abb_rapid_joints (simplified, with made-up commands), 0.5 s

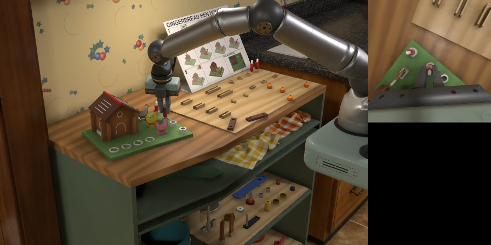R joints -50 55 -33 72 17 59 82, 607 299 58, 10 -18 -98, -87 -49 0, 13. Torso joints 534. Base. Camera -483 1436 748, 60 -68 -43, -75 -66 -1
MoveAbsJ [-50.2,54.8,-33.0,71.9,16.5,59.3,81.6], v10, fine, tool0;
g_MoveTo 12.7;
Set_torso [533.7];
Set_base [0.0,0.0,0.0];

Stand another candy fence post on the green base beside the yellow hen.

MoveAbsJ [-50.2,55.0,-32.9,72.2,16.6,58.9,81.6], v10, fine, tool0;
g_MoveTo 7.6;
Set_base [0.0,0.2,0.0];
